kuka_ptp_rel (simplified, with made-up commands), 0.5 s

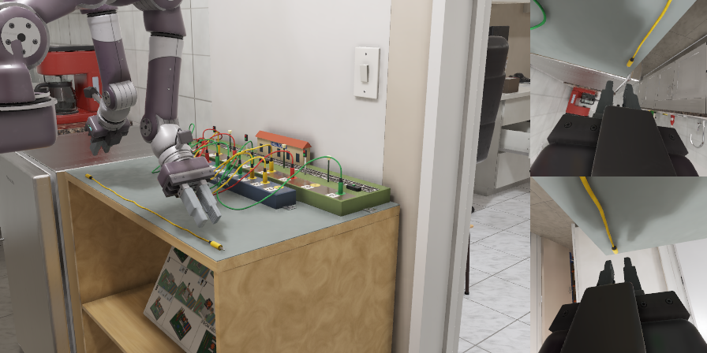R joints -8 55 24 110 -92 48 13, 347 -315 51, 2 -75 -66, 100 3 0, 21. L joints -23 31 52 89 -61 50 -4, 352 225 92, 1 72 -69, -100 -6 -7, 21. Torso joints 825. Base. Camera -167 -1174 408, 58 77 -27, 80 -61 -1

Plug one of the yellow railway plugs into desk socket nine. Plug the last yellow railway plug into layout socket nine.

R: PTP_REL {A1 0.03, A2 0.01, A3 0.00, A4 0.03, A5 -0.07, A6 0.00, A7 0.06}
L: PTP_REL {A1 -0.09, A2 7.30, A3 1.21, A4 -4.39, A5 -1.51, A6 -0.16, A7 -0.17}
